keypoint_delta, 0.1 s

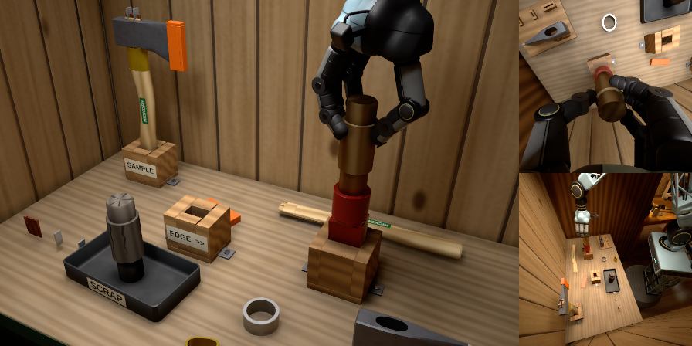R 140 270 610, -7 99 8, -69 -11 72, 41, tips 0 -27 173, 30 15 174, 0 38 178, -30 18 175. Camera 548, 0 49 87, 100 0 0

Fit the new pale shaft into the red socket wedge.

R499527501490499509510502487t500535483i500491496m500469491r500488495
